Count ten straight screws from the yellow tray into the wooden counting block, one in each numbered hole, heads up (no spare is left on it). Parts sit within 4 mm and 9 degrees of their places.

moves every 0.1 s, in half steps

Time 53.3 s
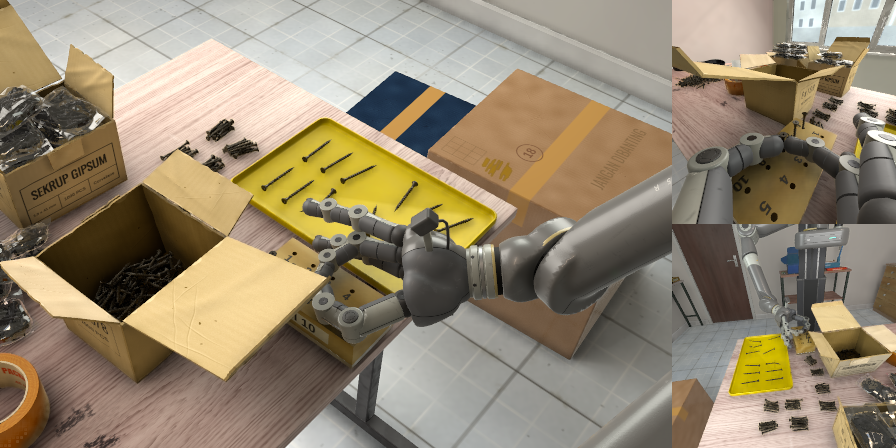C547 R499671385403524509509501600001t500486658i530598675m500511661r470595676e616571358

Ri500520487r500520489
Ri500519487r500519488
Ri500511491r500515489
Ri500509493r500512491
Ri500508493
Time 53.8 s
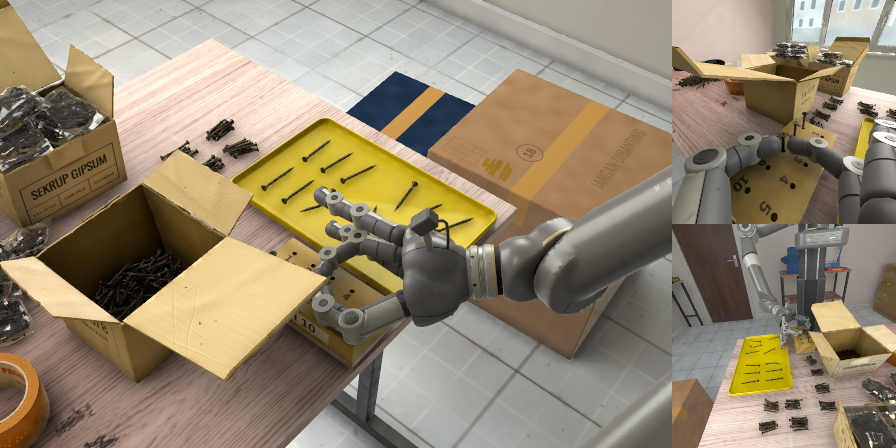C547 R499671385403524509509501600006t500485658i530618663m500514661r470620661e616571358

R504496500i500505496r500504496
R510492502499500498500i500503497
R514484511505500488500r500501499
R519476522512498479500i500502498
R520476537514498473500i500504496
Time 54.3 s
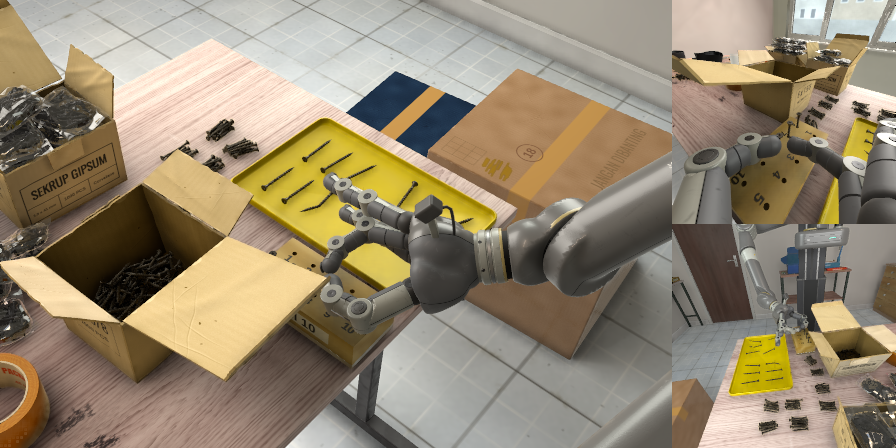C547 R503667387406532509509496600006t500484658i530621660m500514661r470625657e618563358

R514482547516496470500
R508488552515494468500
R506492553515494468500i500504496
R506494553515494468500i500503497
R507496555515494468500
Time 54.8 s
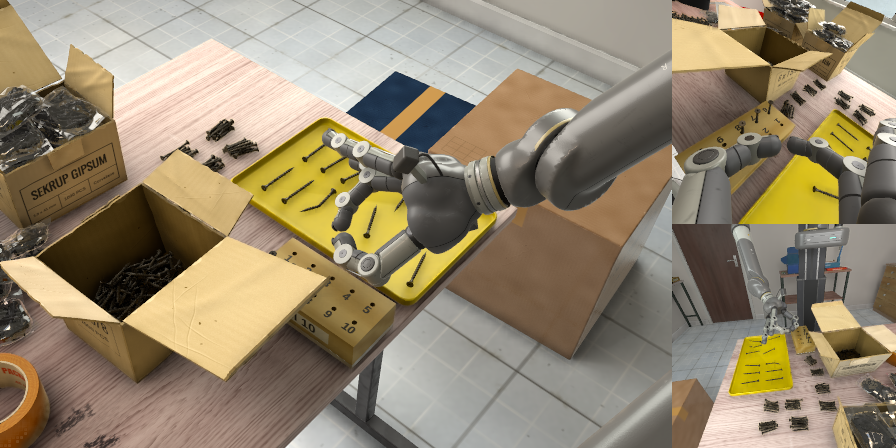C547 R506665401418557512500480598006t500484658i530622660m500514661r470625657e610544364

R507498555515492466500
R507500555515490466500
R507502555513490467500i500503497
R506502553511490468500
R504504554510490466500
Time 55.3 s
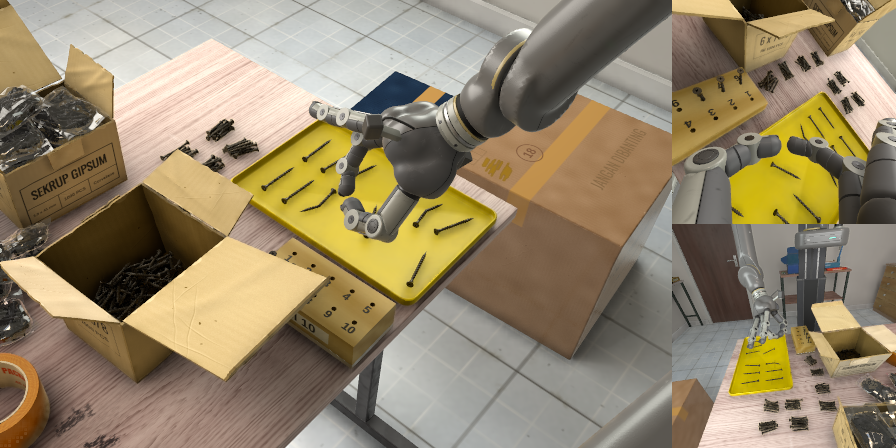C547 R508666417438577513483471594006t500484658i530620661m500514661r470625657e588528371

R506506553510488466500i500503497
R505506551510488466500
R505506551509488464500
R505506551507486465500i500503497
R503508547506486466500
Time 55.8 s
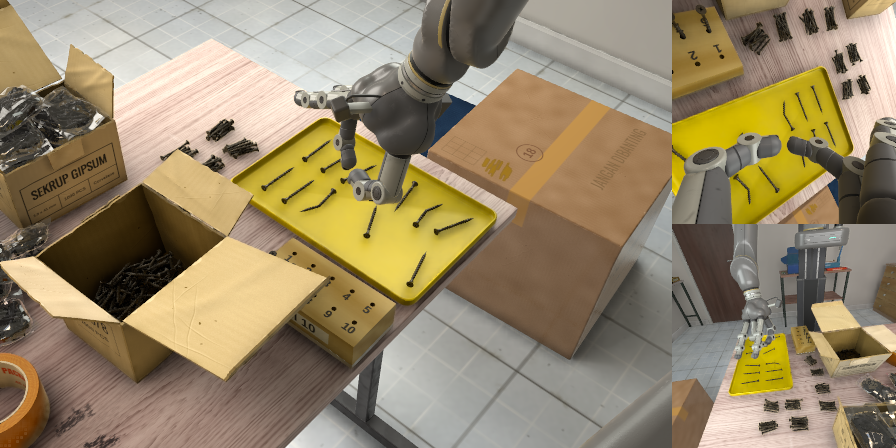C547 R511668431463592514463472588006t500484658i530619662m500514661r470625657e552520372

R506512544505486464500i500503497
R506514544505486464500i500507494
R505518542503486465500
R503524538501488466500
R503532530501490470500
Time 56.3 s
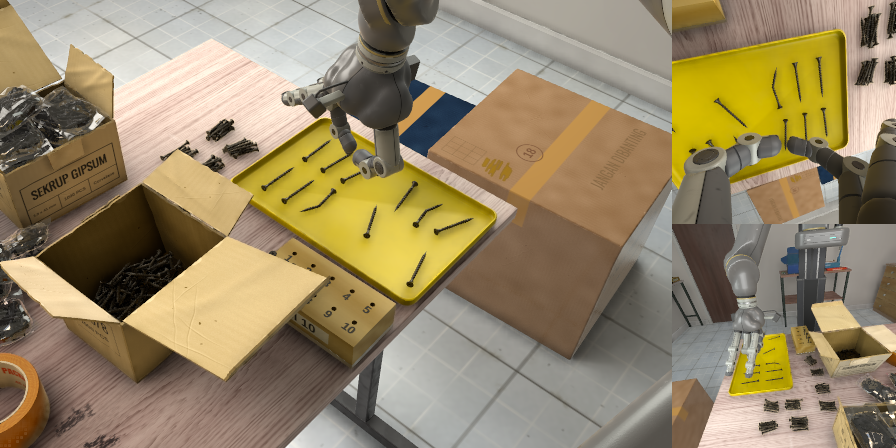C547 R512671444491599513444484582006t500484658i530624658m500514661r470625657e523531367

R503536519501492479500
R504526507501496488500
hold
hold
hold
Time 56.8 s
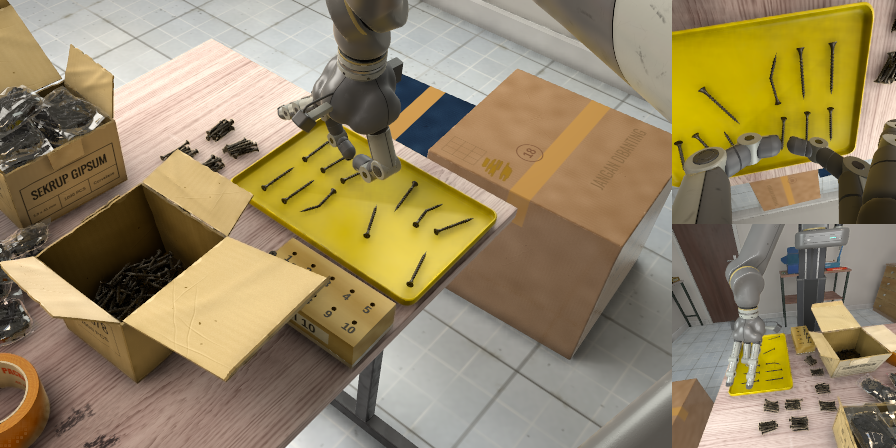C547 R513676446501599514440490579006t500484658i530625657m500514661r470625657e517540365

hold
hold
R494520496
R487538495
R489538496
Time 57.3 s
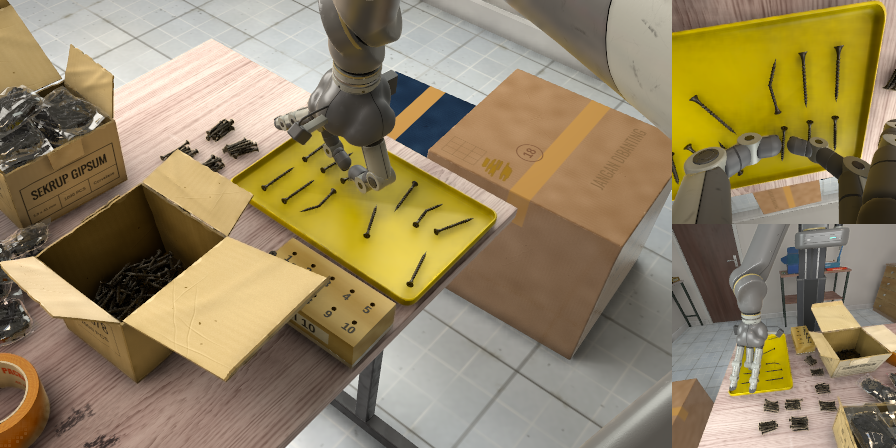C547 R511682445501599513440490579006t500484658i530625657m500514661r470625657e517544365

R497522499
R502512499
R500508500
hold
hold
Rt500503501m500495500
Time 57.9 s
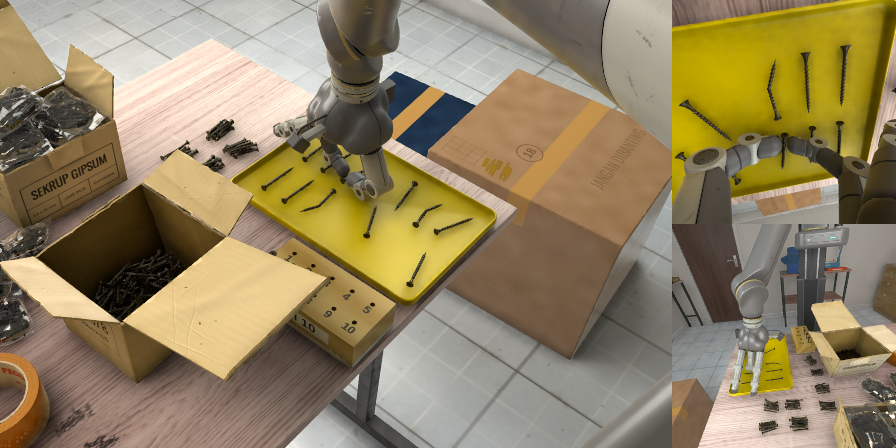C547 R511684445501599514440490579006t500485657i530625657m500514661r470625657e517547365

Rt500504501m500494500
hold
Rt500503501m500496500
Rt500499500m500498499
Rt500500499i500498502m500495497r500497503
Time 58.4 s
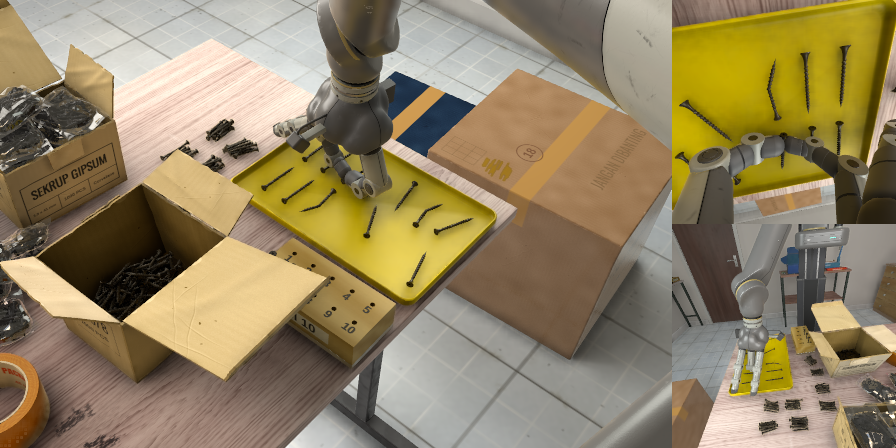C547 R511684445501599514440490579000t500488658i530625657m500509661r470625657e517547365

Rt500501498i500494505m500494496r500493506
Rt500502499i500492507r500493506
Ri500492507m500495498r500492506
R500496500i500493506r500492506
R500490500i500495504m500496498r500492506
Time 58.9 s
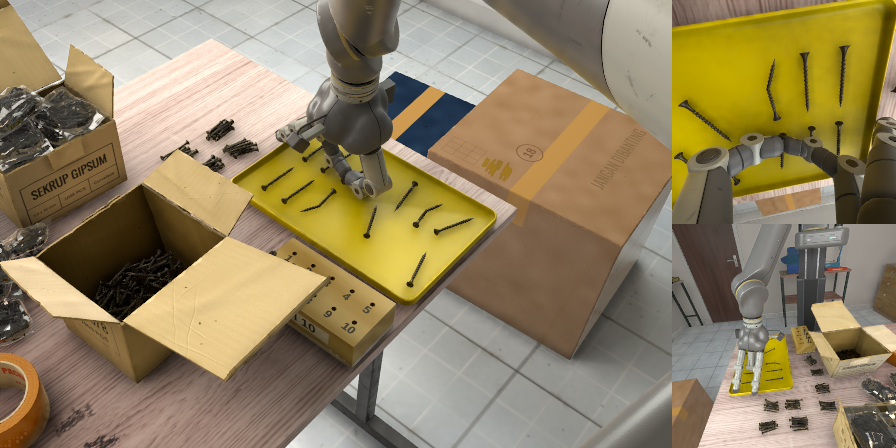C547 R511684445501599514440489579000t500487657i530618663m500508660r470615665e517546365

R502482499t500503499r500492505
R502476499
R500468500
R500464500t500504498i500497502m500495497r500493504
R498474501i500496503r500492505
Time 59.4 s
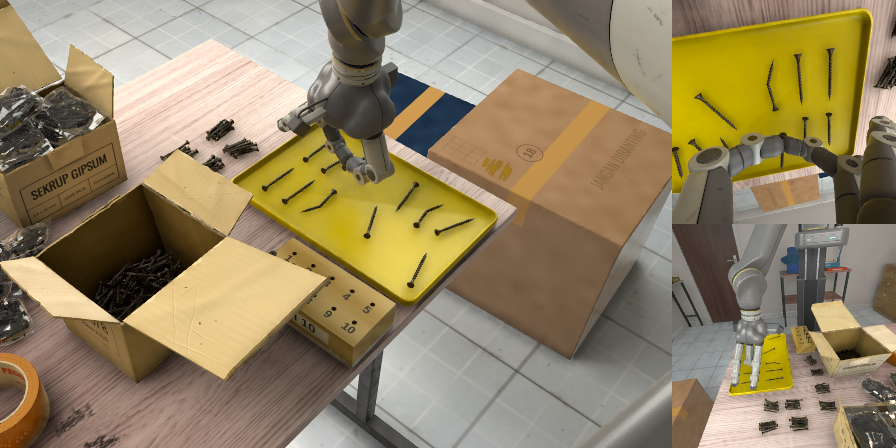C547 R511677446501599514440489579000t500488657i530613667m500508660r470606670e516540365

Re496496497
Rt500503498i500496502r500494503
R500500500
R501496497499500503500
R501480484500504513500i500495503m500495498r500497501
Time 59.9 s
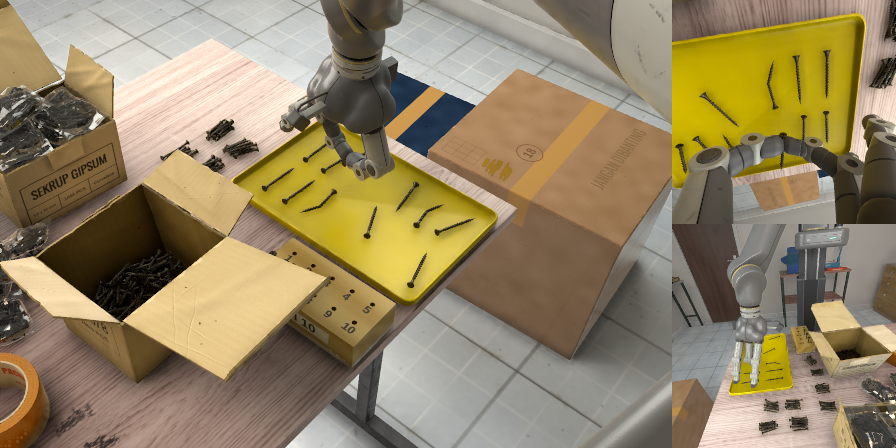C547 R511675445500599513440489579000t500488657i530607670m500508660r470597675e516538365

R501464470500510527500i500492504
R502460459501514533500
R500468451499514534500
R496474446495514536500i500495502e610444520
R496476446495514536500e624458517
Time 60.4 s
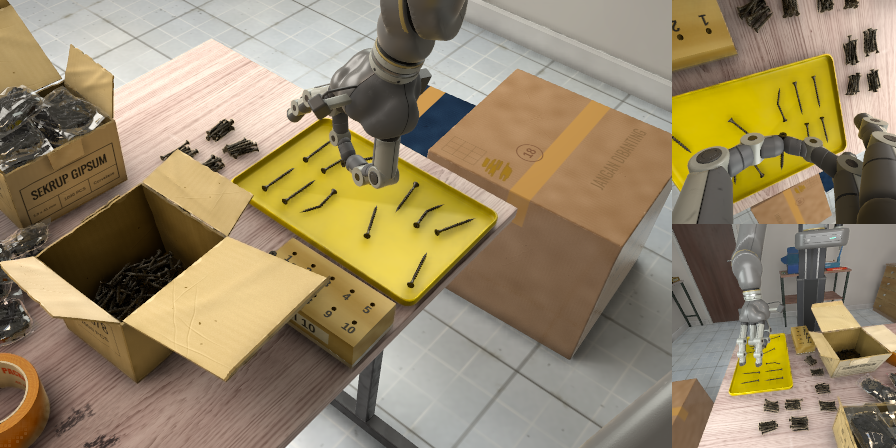C547 R510667434474595515455474586000t500488658i530599674m500508660r470595676e539519369

R498478445493514537500e630474515
R500480445492514537500e627490509
R499482443491514536500e631504505
R499484443491512536500e638518499
R499484443490512538500
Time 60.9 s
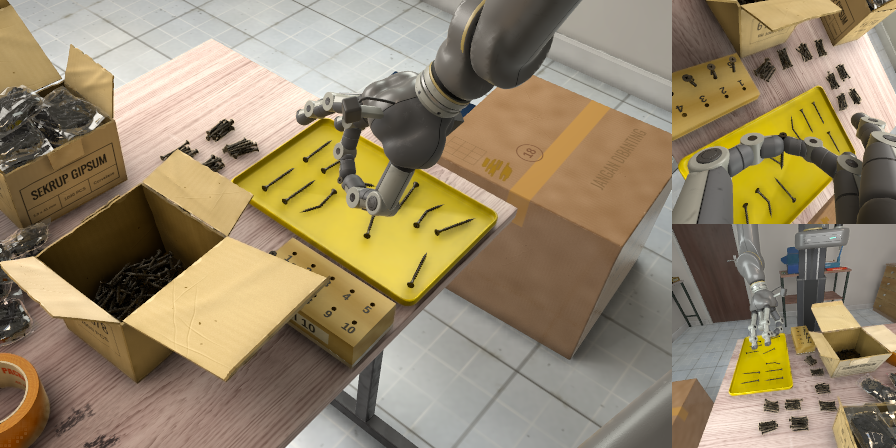C547 R508661418447583515476468592000t500488658i530596676m500508660r470595676e574516371

R501486444487512537500
R500488445487510537500
R499488443487510537500
R501490444486510536500
R502492445484508537500
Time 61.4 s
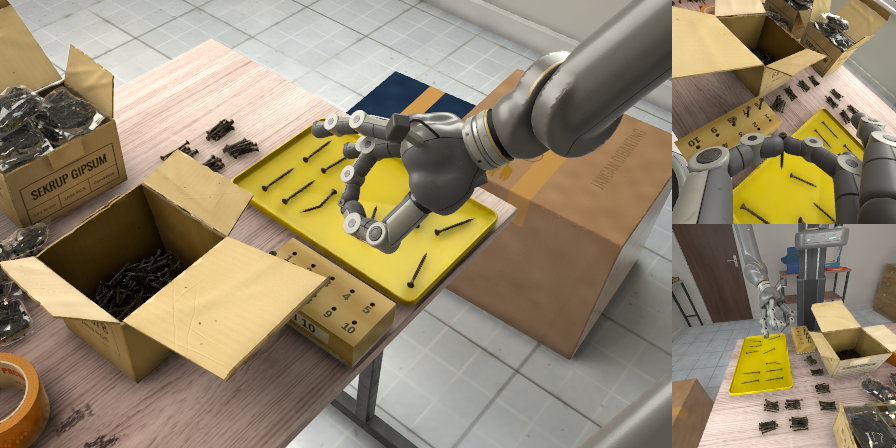C547 R508657403423563514496474597000t500488658i530596676m500508660r470595676e604529365

R500494446484506537500
R500494446484506537500
R501496448484504535500
R501500448484502535500
R499506452484502535500
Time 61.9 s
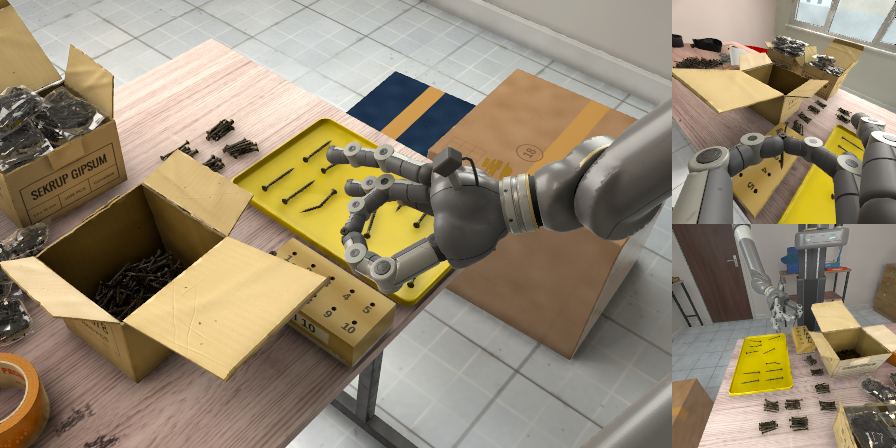C547 R508654388407536511507490599000t500488658i530596676m500508660r470595676e618544360

R494510456483502533500
R488516466488500526500
R481518480493498517500
R487512491
R496504497498500501500
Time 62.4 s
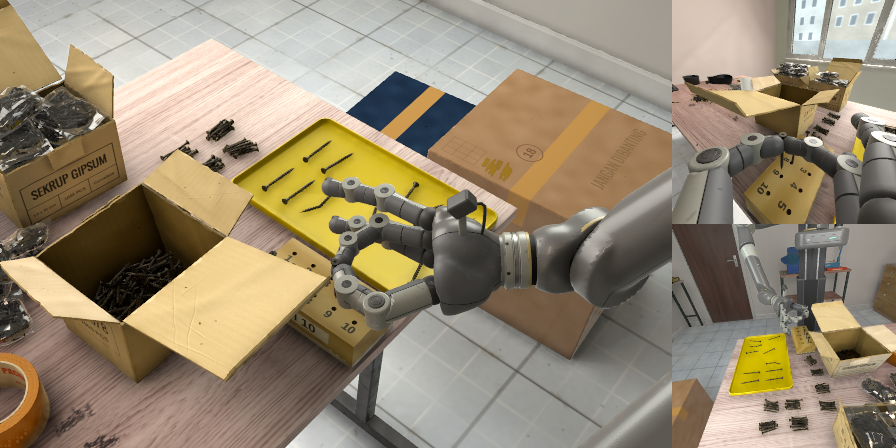C547 R504657380402517508508501600000t500488658i530596676m500508660r470595676e619560358

hold
R500500500
R498504501
R500514500
R502524499
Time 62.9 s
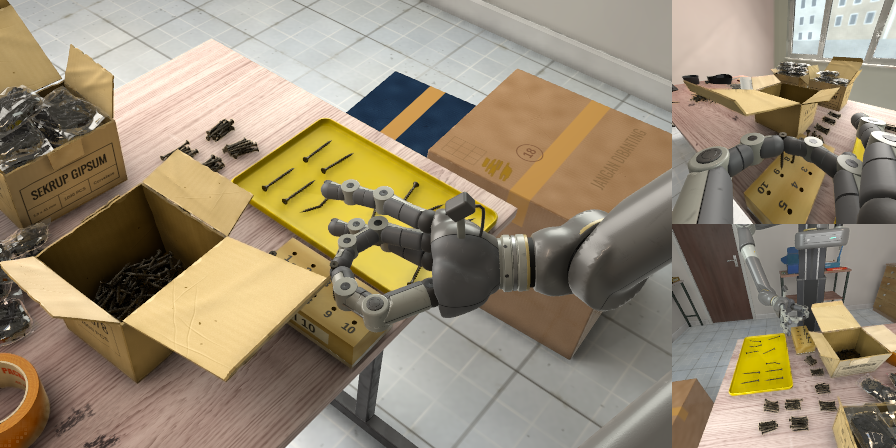C547 R504659380402518508509501600000t500488658i530596676m500508660r470595676e619561358

R502524499t500504497i500499501m500496499
R500520500
R502520499
R504522498
R502526499
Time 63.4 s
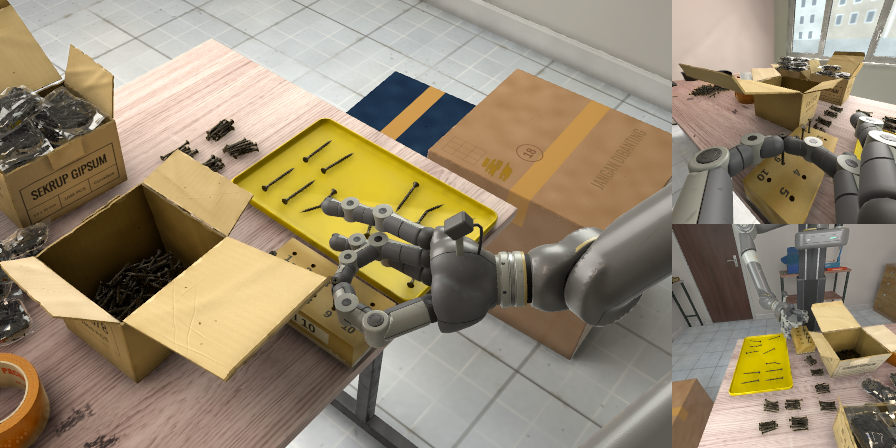C547 R505665380402518508509501600000t500488658i530595676m500508661r470595676e618567358

R501528502
R500522500
R500516500
hold
hold
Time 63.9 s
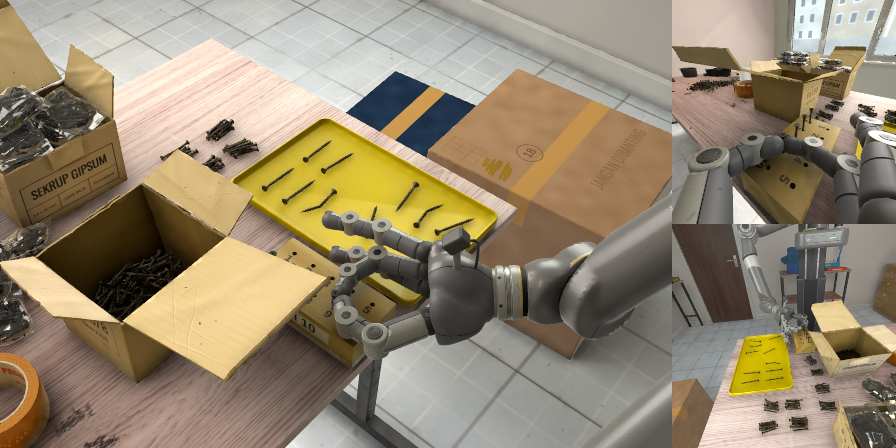C547 R505670380402518508509501600000t500488658i530595677m500508661r470595676e616571358

hold
Rt500502499m500498499
Rt500499500m500499500
Rt500498500m500502500
Rt500497500m500503500
Rt500496500i500502499m500506500r500502499
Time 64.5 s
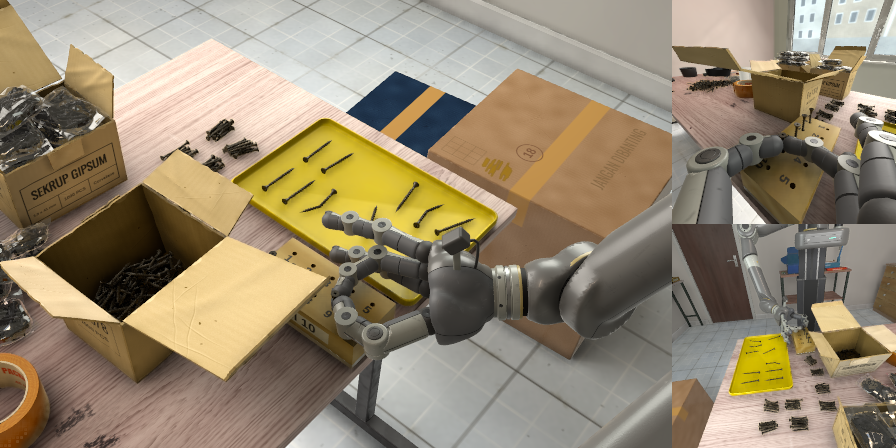C547 R505670380402518508509501600000t500487658i530595677m500509661r470595676e616571358

Rt500498500i500515491r500515492
Ri500517491m500503499r500517491
Ri500517490r500517490
Ri500516489r500516489
Ri500512491r500513490
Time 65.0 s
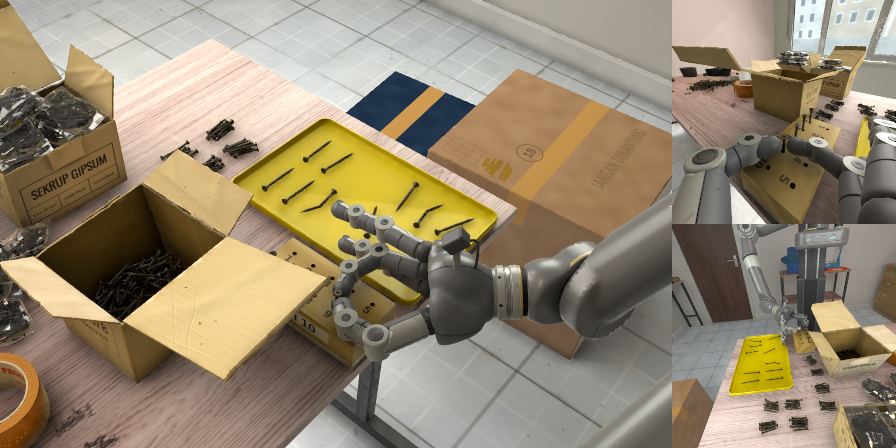C547 R505670380402518508509501600006t500484658i530614666m500513660r470615665e616571358

R502498499i500510492
R504496500r500505496
R512488505503500496500i500502498
R522476514507500488500
R523470529514498478500i500501499
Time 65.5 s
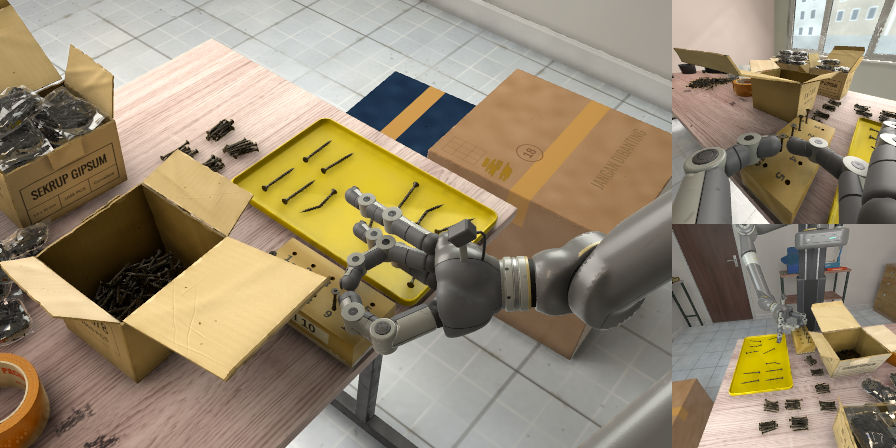C547 R508668382403522509509498600006t500484658i530623659m500513660r470624658e618565358

R513476545517496472500i500503497r500501499e489418519
R502486555517496467500e474422524
R498492559519496466500i500503497r500502498
R496494560519494466500i500503497
R494496561517492467500
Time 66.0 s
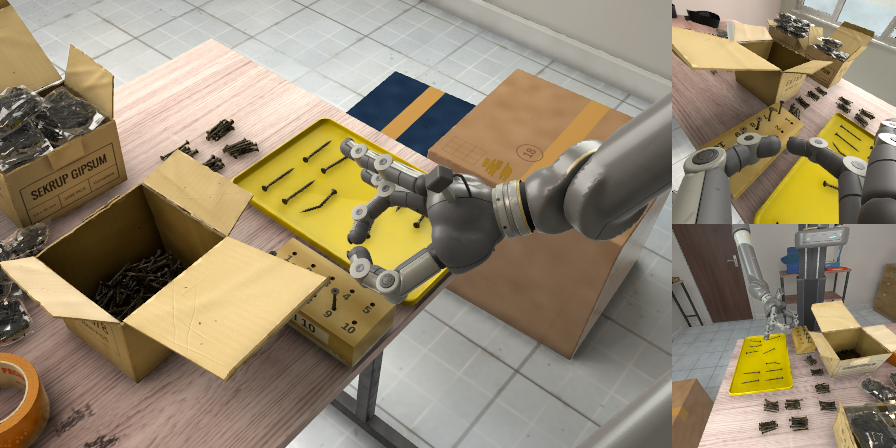C547 R510664396413548511501480598006t500484658i530622659m500513660r470623659e612545364

R493500563517492467500
R493502563517490467500
R493502563515490466500
R492502562515488466500
R492504562515488466500
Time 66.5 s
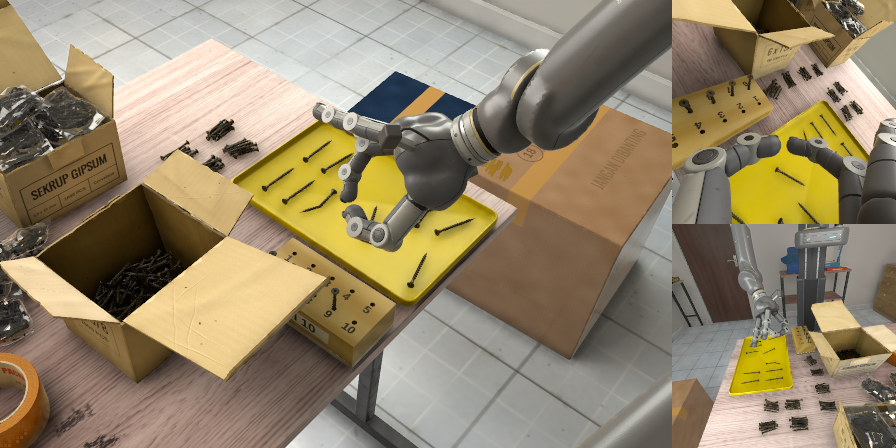C547 R508665414430571511483468593006t500484658i530622659m500513660r470623659e591531371

R493504563515488466500
R492504562512486465500
R492506562510486466500
R491506560510484466500
R493506559509484464500
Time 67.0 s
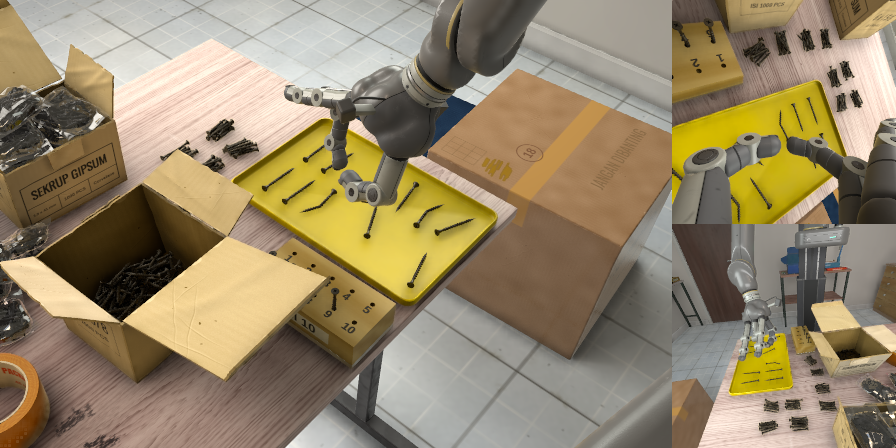C547 R507667431454588512460467585006t500484658i530622659m500513660r470623659e557523373

R494508556507484465500
R493510555507484465500
R495514554505484464500
R494518552503484465500
R495526545502484468500
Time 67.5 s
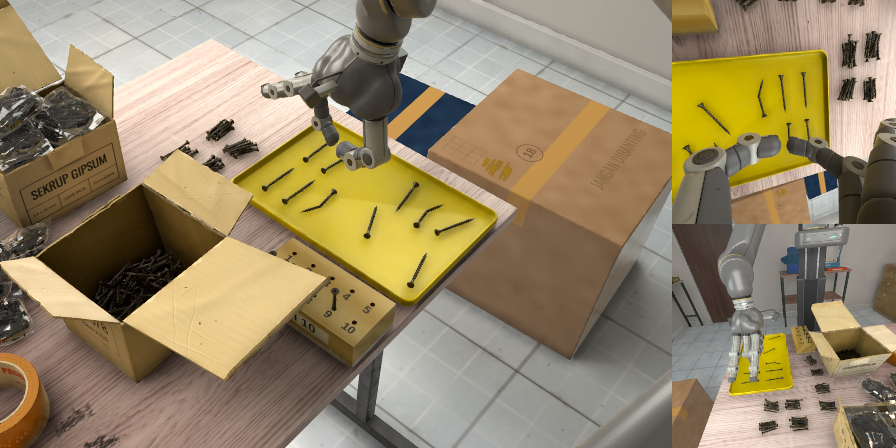C547 R506670447482598511438480576006t500484658i530622659m500513660r470623659e527533369

R498534532503488474500
R500530518501494484500
R501516506501498493500
hold
hold
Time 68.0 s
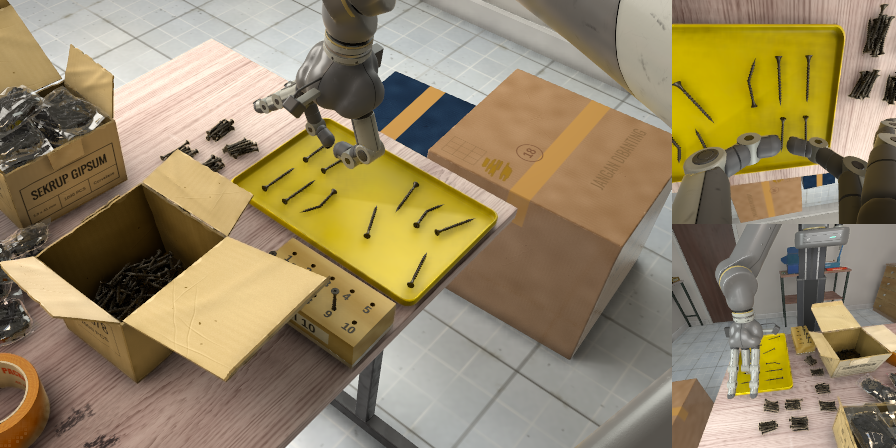C547 R505676452494599511431488572006t500484658i530622659m500513660r470623659e520546367

hold
hold
R494512496
R487522491
R483528488500498500500
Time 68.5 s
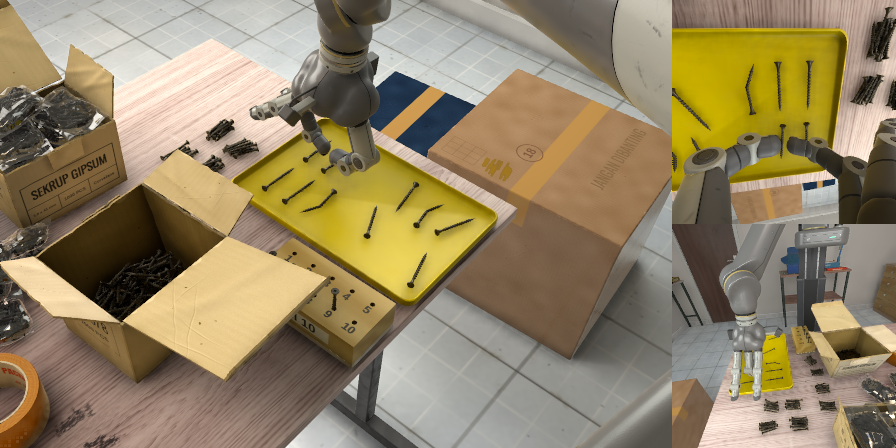C547 R503679450494599511431488571006t500484658i530622659m500513660r470623659e520547367

R487526491
R493520495
R496514500500502500500
R494508505500516500500
R492502511500526500500
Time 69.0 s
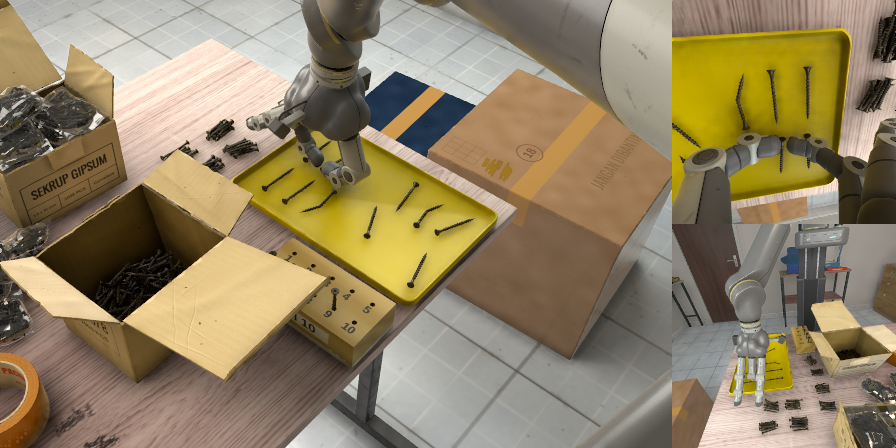C547 R501683450495599511437488576006t500484658i530622659m500513660r470623659e518553366

R499500512500520500500
R512504510
R511506508
R504508503
hold
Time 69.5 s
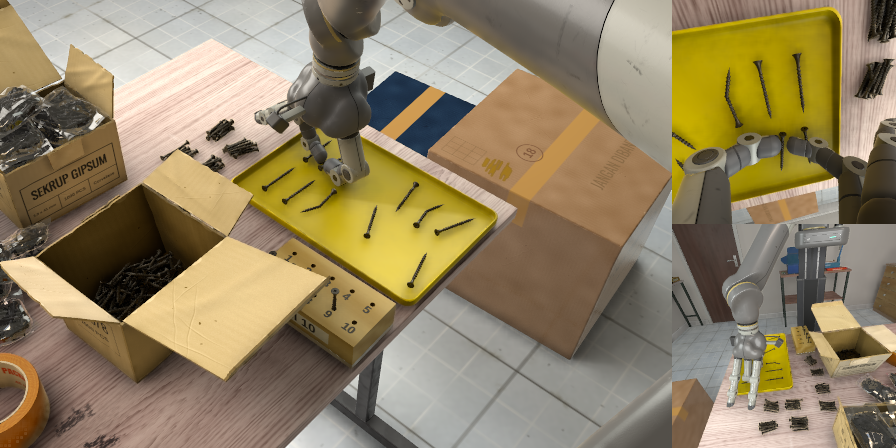C547 R503684452496599512441488580006t500484657i530622659m500513660r470623659e519556366

hold
R499504498t500503501i500503498m500496500r500502498
Rt500504501m500495500
hold
Rt500504501m500496500
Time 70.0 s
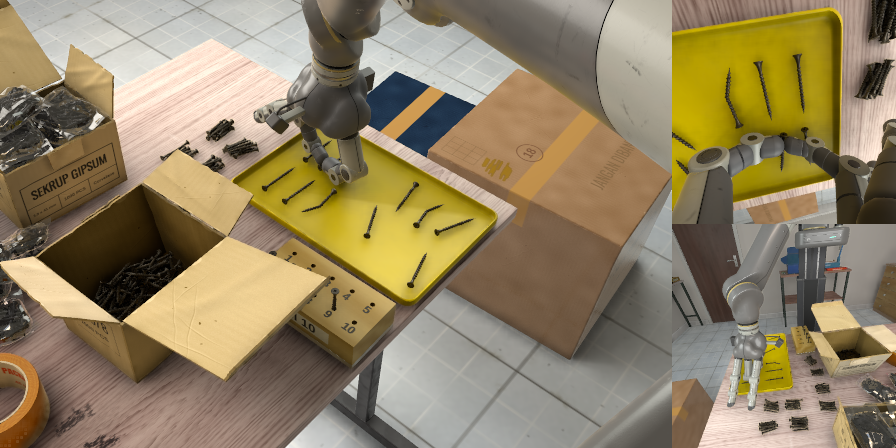C547 R503684452496599512441488580000t500488657i530624657m500509660r470622660e519556366

Rt500503501m500497500
Rt500500499i500499501m500497498r500502498
Rt500501498i500494505m500495496r500499501
R499498498i500493506r500496503
R499490498t500502499i500492506m500495498r500495504
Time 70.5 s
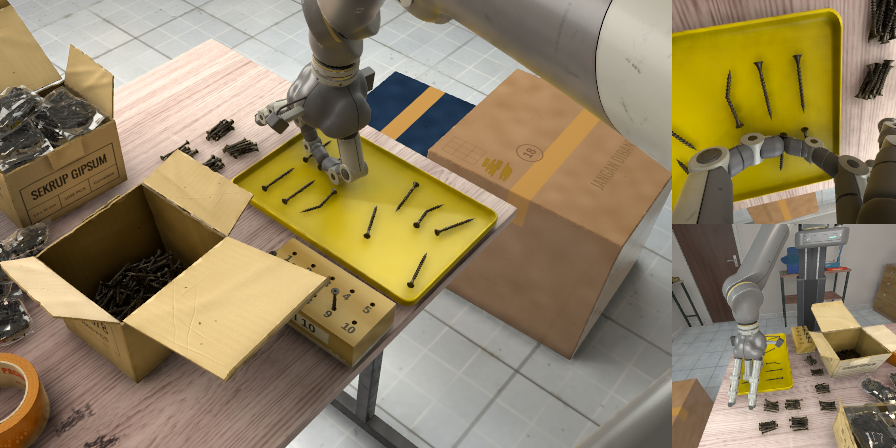C547 R503684452496599512441488580000t500488657i530619661m500508659r470619662e519556366

R500482500t500503499i500492506m500495498r500494505e490482494
R500476500i500492506r500492506
R500466500i500492505r500492506
R500460500i500492505
R502476499i500492505r500495503
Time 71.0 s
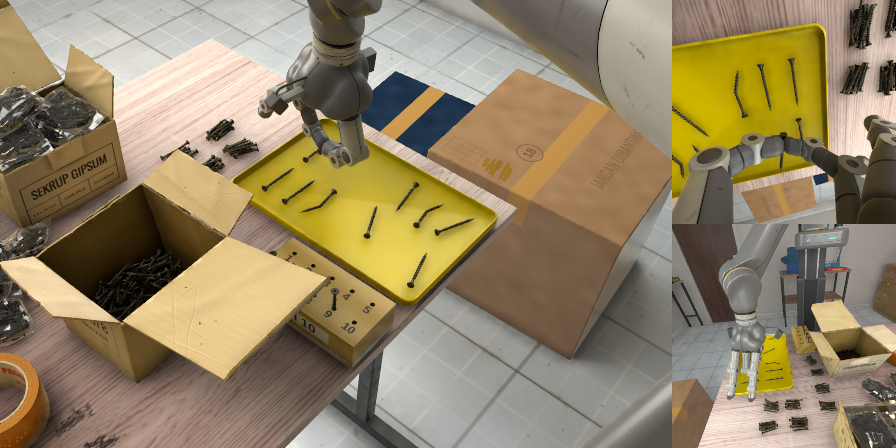C547 R502675452496599512441488580000t500488658i530608669m500508660r470610669e517548366

Ri500492505r500498501
R500502500i500492505r500498501
Ri500492504r500496502
R501496497499500503500
R501482488495502513500r500495503
